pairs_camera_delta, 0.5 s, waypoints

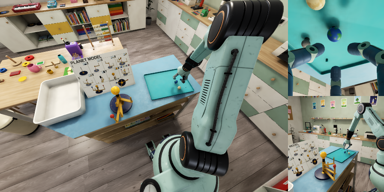R 293 -161 819, -2 23 97, -77 -62 13, 41, tips 0 -29 146, 25 14 147, -25 14 147. Base. Camera 705, 0 -52 -86

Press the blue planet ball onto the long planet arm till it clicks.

position x=-1 y=+12 z=+20 rotation rx=+0.1 ry=+0.1 rz=+0.0 grip=+1 thumb thumb_x=+0 thumb_y=+0 thumb_z=+0 index index_x=+0 index_y=+0 index_z=+0 middle middle_x=+0 middle_y=+0 middle_z=+0 | base forward=+0 left=+0 turn_left=+0.0
